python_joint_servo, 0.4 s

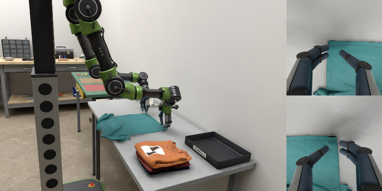R joints 8 14 73 43 -93 82, 543 -201 841, 0 5 -100, 1 -100 -5, 26, tips 0 -22 145, 12 21 146, -12 21 147. L joints -6 14 73 43 -83 92, 546 93 842, 1 -5 -100, 0 -100 5, 26, tips 0 22 146, 12 -21 147, -12 -21 147. Torso joints 733. Base. Camera -103 -1293 1372, 40 88 -27, 92 -40 5
right.servo_j([0.136, 0.238, 1.274, 0.745, -1.622, 1.423])
right.gripper.move(0.026)
right.move_thumb(0.000, -0.022, 0.145)
right.move_index(0.012, 0.021, 0.146)
right.move_middle(-0.012, 0.021, 0.147)
left.servo_j([-0.099, 0.238, 1.276, 0.749, -1.454, 1.600])
left.gripper.move(0.026)
left.move_thumb(0.000, 0.022, 0.146)
left.move_index(0.012, -0.021, 0.147)
left.move_middle(-0.012, -0.021, 0.147)
torso.move(0.733)
base.move(0.000, 0.000, 0.000)

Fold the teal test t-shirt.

right.servo_j([0.135, 0.246, 1.251, 0.744, -1.611, 1.415])
right.move_index(0.012, 0.020, 0.146)
left.servo_j([-0.098, 0.249, 1.249, 0.754, -1.446, 1.594])
